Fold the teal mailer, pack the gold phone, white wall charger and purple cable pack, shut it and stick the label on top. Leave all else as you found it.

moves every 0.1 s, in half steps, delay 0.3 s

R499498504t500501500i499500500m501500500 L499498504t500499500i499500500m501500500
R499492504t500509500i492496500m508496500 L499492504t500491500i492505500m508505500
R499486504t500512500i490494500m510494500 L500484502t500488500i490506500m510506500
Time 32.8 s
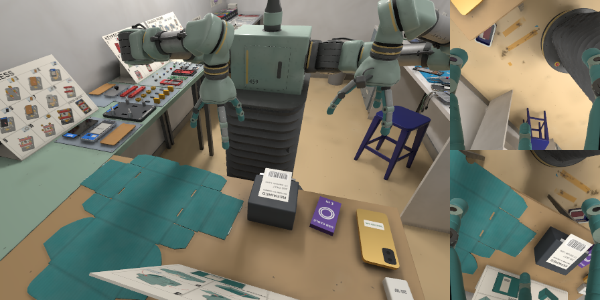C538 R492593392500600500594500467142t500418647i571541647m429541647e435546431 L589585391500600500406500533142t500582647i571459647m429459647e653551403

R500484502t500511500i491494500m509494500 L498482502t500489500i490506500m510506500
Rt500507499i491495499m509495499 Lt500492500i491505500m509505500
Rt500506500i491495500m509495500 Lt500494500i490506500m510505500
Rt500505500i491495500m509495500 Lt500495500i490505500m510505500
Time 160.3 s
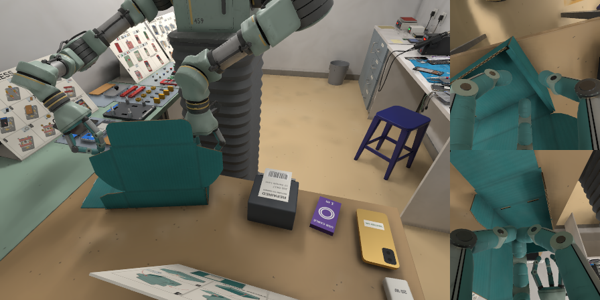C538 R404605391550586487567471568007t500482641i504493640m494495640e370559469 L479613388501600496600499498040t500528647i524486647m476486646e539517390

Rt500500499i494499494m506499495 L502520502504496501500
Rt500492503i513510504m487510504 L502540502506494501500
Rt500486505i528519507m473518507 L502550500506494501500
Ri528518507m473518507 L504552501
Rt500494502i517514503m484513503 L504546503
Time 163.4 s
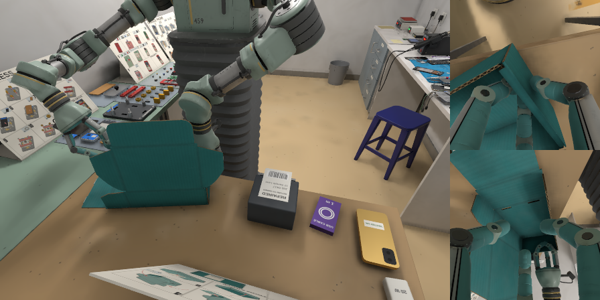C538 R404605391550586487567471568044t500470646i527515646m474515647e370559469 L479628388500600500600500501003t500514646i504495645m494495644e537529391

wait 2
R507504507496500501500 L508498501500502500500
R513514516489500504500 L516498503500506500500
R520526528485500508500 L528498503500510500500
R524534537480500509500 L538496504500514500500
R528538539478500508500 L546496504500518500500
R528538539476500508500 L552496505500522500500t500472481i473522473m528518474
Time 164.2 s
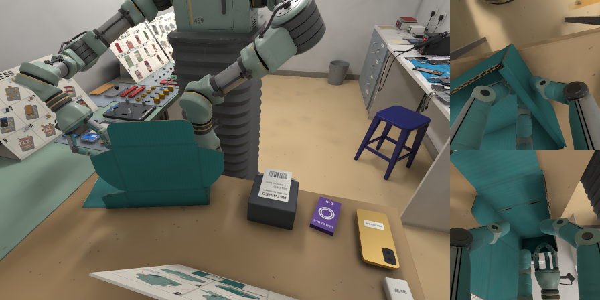C538 R405607392549586485568474569044t500470646i526515646m474515647e369560472 L480628388500600500600500499003t500514646i504495645m494495644e538529391

R526536537478500508500 L552498503500524500500
R525532533481500507500 L552498503500522500500
R518524525485500506500 L546498504500520500500
R510512514 L542498503500518500500
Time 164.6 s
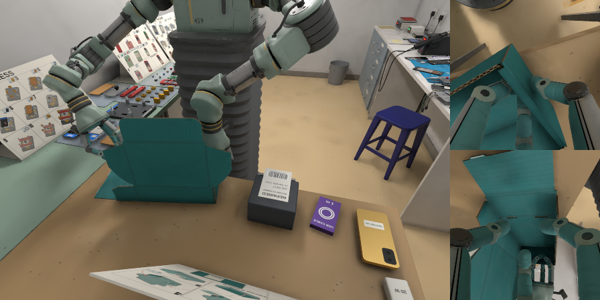C538 R410614398544585473569487572044t500470646i526515646m474515647e368568483 L488628389501600500599499488003t500514645i504495645m494495644e546528391

L534498504500516500500
L526498502500512500500
L516498503
Lt499472481i474523473
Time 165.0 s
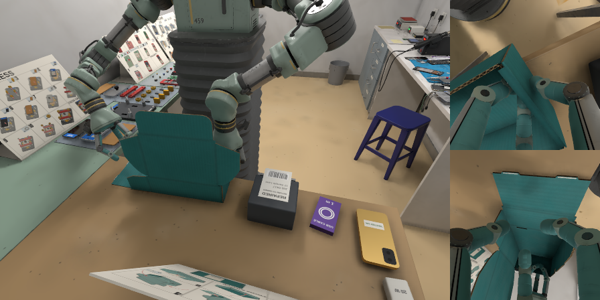C538 R413619403541584464569497572044t500470646i526515646m474515647e369572492 L497628389500600500597500474003t500514645i504495645m494495644e554528391

hold
hold
hold
hold
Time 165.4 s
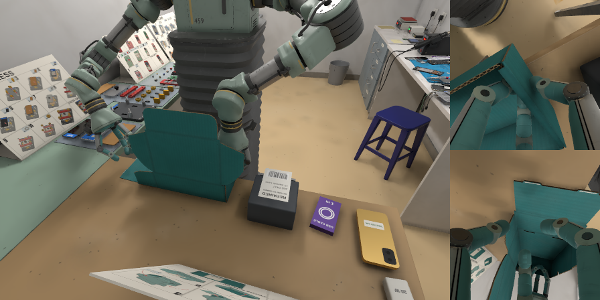C538 R413620403541584464569497572044t500470646i526515646m474515647e369573492 L500628389500600500595500469003t500514645i505495645m494495644e558528392

Lt500485492i485512489m516510489
Lt500499500i499500500m501500500
Lt500501500i501499500m499499500
Lt500502499i502499499m498499499
Lt500503499i503499499m497499499
Lt500508500i511495500m492496501
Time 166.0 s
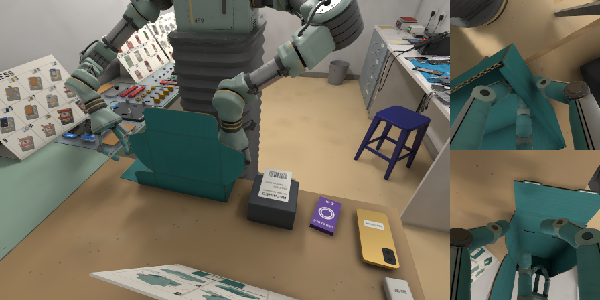C538 R413619403541584464569497572044t500470646i526515646m474515647e369573492 L500628389500600500595500469005t500515646i505494646m494494644e558528392

Lt500516500i519491501m484493502
Lt500511500i516493501m486493502
Lt500504500i510496501m490495501
Lt500499501m495498501
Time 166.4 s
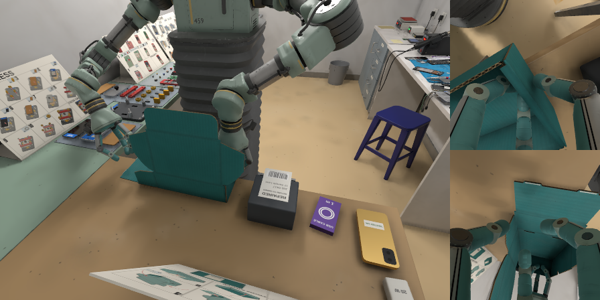C538 R413619403541584464569497572044t500470646i526515646m474515647e369573492 L500628389500600500595500469020t500523646i512491645m487491644e558528392

hold
hold
L502490502
L500476498
L495454495500508500500
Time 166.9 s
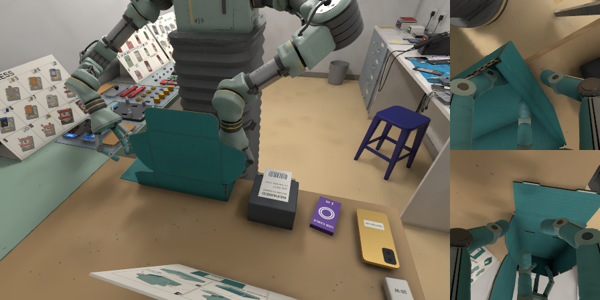C538 R413620403541584464569497572044t500470646i526515646m474515647e369573492 L500628389500600500595500469043t500530647i525485646m475485646e557528392

L489430494500520500500
L480428497500546500500
L469448501500578500500
L460474507500602500500e470492495
